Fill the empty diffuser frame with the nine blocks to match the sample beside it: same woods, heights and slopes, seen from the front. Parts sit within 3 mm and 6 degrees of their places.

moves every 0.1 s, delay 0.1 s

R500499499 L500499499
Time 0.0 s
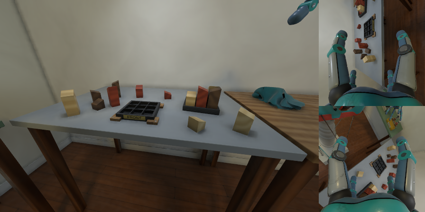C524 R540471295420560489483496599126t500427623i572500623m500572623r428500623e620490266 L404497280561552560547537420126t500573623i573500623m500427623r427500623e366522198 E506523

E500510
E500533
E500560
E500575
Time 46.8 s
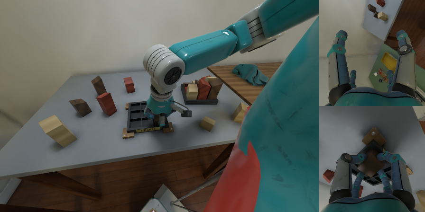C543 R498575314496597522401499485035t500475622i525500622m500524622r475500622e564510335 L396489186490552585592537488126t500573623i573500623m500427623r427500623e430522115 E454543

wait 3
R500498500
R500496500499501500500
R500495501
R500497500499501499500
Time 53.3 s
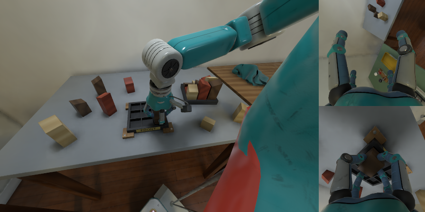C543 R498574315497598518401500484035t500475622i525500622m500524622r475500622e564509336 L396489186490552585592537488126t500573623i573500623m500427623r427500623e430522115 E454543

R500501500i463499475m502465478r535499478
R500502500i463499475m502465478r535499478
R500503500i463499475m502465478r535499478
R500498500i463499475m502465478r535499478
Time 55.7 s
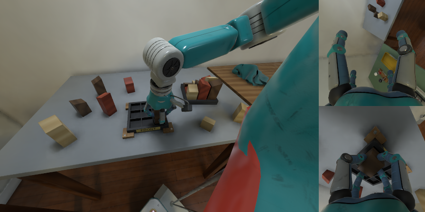C543 R498573315497598517401500484035t500475622i525500622m500524622r475500622e564508336 L396489186490552585592537488126t500573623i573500623m500427623r427500623e430522115 E454543

R500501500i463499474m502465478r535499478
R500501499i463499474m502465478r535499478
Ri463499474m502465478r535499478
R500501500i463499474m502465478r535499478
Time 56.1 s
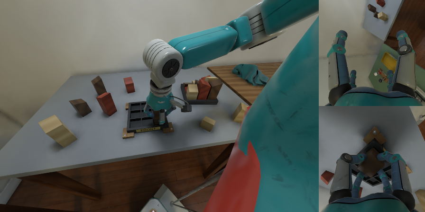C543 R498574315497599517401500484035t500475622i525500622m500524622r475500622e564509336 L396489186490552585592537488126t500573623i573500623m500427623r427500623e430522115 E454543

R500503500i463499474m502465478r535499478
R500504500i463499474m502465478r535499478
R500498500i463499474m502465478r535499478
Ri463499474m502465478r535499478
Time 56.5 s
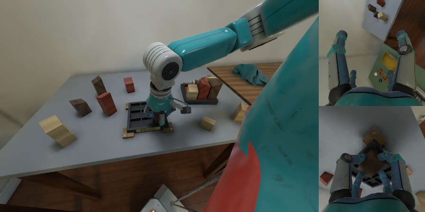C543 R498575315497599517401500484035t500475622i525500622m500524622r475500622e564509335 L396489186490552585592537488126t500573623i573500623m500427623r427500623e430522115 E454543

R500496500i463499474m502465478r535499478
Ri463499474m502465478r535499478
Ri463499474m502465478r535499478
Ri463499474m502465478r535499478
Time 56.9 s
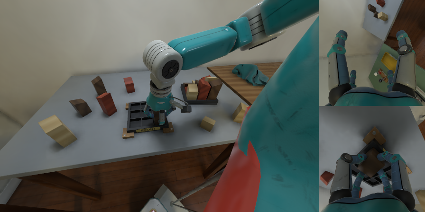C543 R498574315497599517401500484035t500475622i525500622m500524622r475500622e564509336 L396489186490552585592537488126t500573623i573500623m500427623r427500623e430522115 E454543

R500497500i463499474m502465478r535499478
R500495500500500501500i463499474m502465478r535499478
R501495500i463499474m502465478r535499478
R501497500i463499474m502465478r535499478
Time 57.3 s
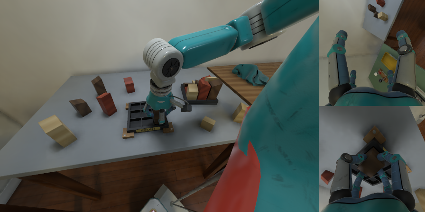C543 R498573315496599517401499484035t500475622i525500622m500524622r475500622e565508336 L396489186490552585592537488126t500573623i573500623m500427623r427500623e430522115 E454543

Ri463499474m502465478r535499478
Ri463499474m502465478r535499478
Ri463499474m502465478r535499478
Ri463499474m502465478r535499478
Ri463499474m502465478r535499478
Ri463499474m502465478r535499478
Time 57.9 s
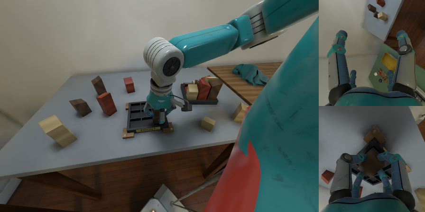C543 R498573315496599517401499484035t500475622i525500622m500524622r475500622e565508336 L396489186490552585592537488126t500573623i573500623m500427623r427500623e430522115 E454543

Ri463499474m502465478r535499478
Ri463499474m502465478r535499478
Ri463499474m502465478r535499478
Ri463499474m502465478r535499478
R500501500i463499474m502465478r535499478
Ri463499474m502465478r535499478
R500501499i463499474m502465478r535499478
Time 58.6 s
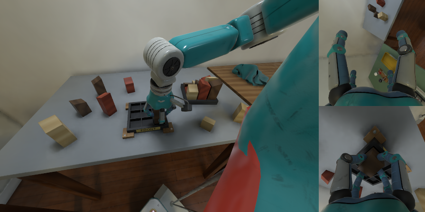C543 R498573315496599517401499484035t500475622i525500622m500524622r475500622e565509336 L396489186490552585592537488126t500573623i573500623m500427623r427500623e430522115 E454543

Ri463499474m502465478r535499478
R500501500i463499474m502465478r535499478
R501503500i463499474m502465478r535499478
R501504500i463499474m502465478r535499478
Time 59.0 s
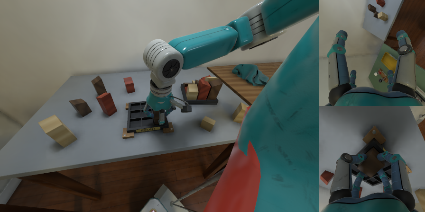C543 R498574315496599517401499484035t500475622i525500622m500524622r475500622e565509336 L396489186490552585592537488126t500573623i573500623m500427623r427500623e430522115 E454543

R500498500i463499474m502465478r535499478
Ri463499474m502465478r535499478
R500496500i463499474m502465478r535499478
Ri463499474m502465478r535499478
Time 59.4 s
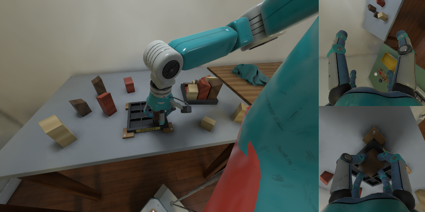C543 R498574315497599517401499484035t500475622i525500622m500524622r475500622e565509336 L396489186490552585592537488126t500573623i573500623m500427623r427500623e430522115 E454543

Ri463499474m502465478r535499478
Ri463499474m502465478r535499478
R500498500500499500500i463499474m502465478r535499478
R501496500i463499474m502465478r535499478
R501495500i463499474m502465478r535499478
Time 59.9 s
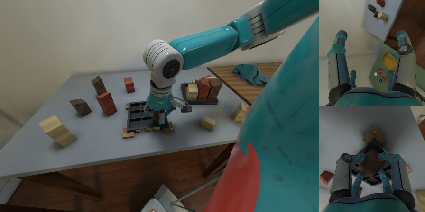C543 R498574315496599516401499483035t500475622i525500622m500524622r475500622e565509336 L396489186490552585592537488126t500573623i573500623m500427623r427500623e430522115 E454543

Ri463499474m502465478r535499478
R500498500i463499474m502465478r535499478
Ri463499474m502465478r535499478
Ri463499474m502465478r535499478
Ri463499474m502465478r535499478
Ri463499474m502465478r535499478
Ri463499474m502465478r535499478
Ri463499474m502465478r535499478
Ri463499474m502465478r535499478
Ri463499474m502465478r535499478
Ri463499474m502465478r535499478
R500500499i463499474m502465478r535499478
R500501499501501500500i463499474m502465478r535499478
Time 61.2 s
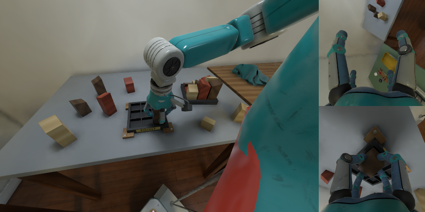C543 R498573315496599516401499483035t500475622i525500622m500524622r475500622e565508336 L396489186490552585592537488126t500573623i573500623m500427623r427500623e430522115 E454543

R500501499i463499474m502465478r535499478
R500501500i463499474m502465478r535499478
R500501500i463499474m502465478r535499478
R500502500i463499474m502465478r535499478
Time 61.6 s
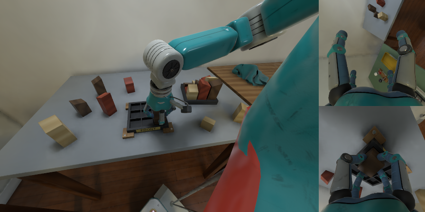C543 R498574315497598517401499484035t500475622i525500622m500524622r475500622e565509336 L396489186490552585592537488126t500573623i573500623m500427623r427500623e430522115 E454543

R500504500i463499474m502465478r535499478
R500499500i463499474m502465478r535499478
R500496500i463499474m502465478r535499478
Ri463499474m502465478r535499478
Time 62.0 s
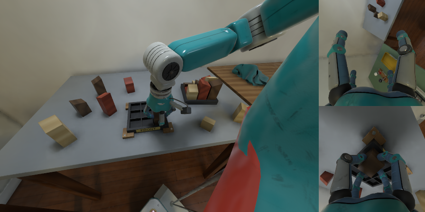C543 R498574315497598517401499484035t500475622i525500622m500524622r475500622e564509335 L396489186490552585592537488126t500573623i573500623m500427623r427500623e430522115 E454543

Ri463499474m502465478r535499478
Ri463499474m502465478r535499478
Ri463499474m502465478r535499478
Ri463499474m502465478r535499478
R500496500i463499474m502465478r535499478
R501494501499499500500i463499474m502465478r535499478
R501495500i463499474m502465478r535499478
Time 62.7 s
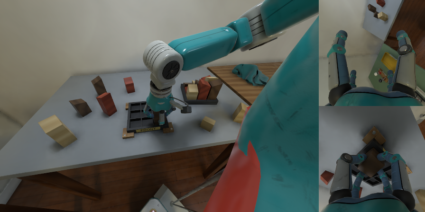C543 R498573315496598517401499484035t500475622i525500622m500524622r475500622e565509336 L396489186490552585592537488126t500573623i573500623m500427623r427500623e430522115 E454543

Ri463499474m502465478r535499478
Ri463499474m502465478r535499478
R500499500i463499474m502465478r535499478
Ri463499474m502465478r535499478
Ri463499474m502465478r535499478
Ri463499474m503465478r535499478
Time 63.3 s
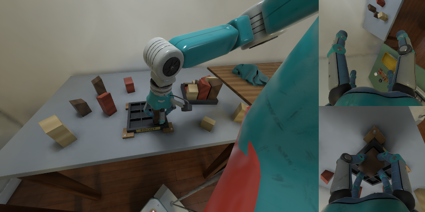C543 R498573315496599516401499483035t500475622i525500622m500524622r475500622e565508336 L396489186490552585592537488126t500573623i573500623m500427623r427500623e430522115 E454543

Ri463499474m503465478r535499478
Ri463499474m503465478r535499478
Ri463499474m503465478r535499478
Ri463499474m503465478r535499478
R500500500i463499474m503465478r535499478
R500501500i463499474m503465478r535499479
R500502499i463499473m503465478r535499478
R500502499i463499473m503465478r535499478
R501502500i463499474m503465478r535499478
